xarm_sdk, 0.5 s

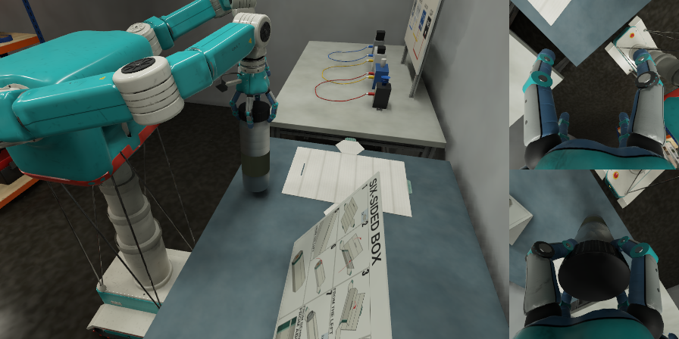R 477 17 1057, 0 -1 -100, 0 100 -1, 66, tips 0 -39 122, 37 0 122, 0 40 122, -40 0 122. L 402 245 1096, 0 0 -100, 0 -100 0, 126, tips 0 73 123, 73 0 123, 0 -73 123, -73 0 123. Base. Camera 634 -687 1430, -18 78 -60, 98 20 -2
right.set_servo_cartesian([476.7, 16.7, 1056.7, -179.4, 0.1, -179.8])
right.set_gripper_position(445)
right.move_thumb(0.0, -39.1, 122.1)
right.move_index(37.1, 0.0, 122.1)
right.move_middle(0.0, 40.4, 122.1)
right.move_ring(-40.0, 0.0, 122.2)
left.set_servo_cartesian([402.3, 244.8, 1095.6, 179.9, 0.1, 0.0])
left.set_gripper_position(850)
left.move_thumb(0.0, 72.7, 123.1)
left.move_index(72.8, 0.0, 123.1)
left.move_middle(0.0, -72.8, 123.1)
left.move_ring(-72.8, 0.0, 123.1)
base.move(0.0, 0.0, 0.0)

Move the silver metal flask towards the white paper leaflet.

right.set_servo_cartesian([480.0, -101.8, 1066.2, -179.4, 0.1, -179.9])
right.set_gripper_position(345)
right.move_thumb(0.0, -14.4, 114.3)
right.move_index(2.6, 0.0, 108.1)
right.move_middle(0.0, 4.6, 109.0)
right.move_ring(-4.3, 0.0, 109.4)
left.set_servo_cartesian([402.1, 243.8, 1095.8, 180.0, 0.1, 0.0])
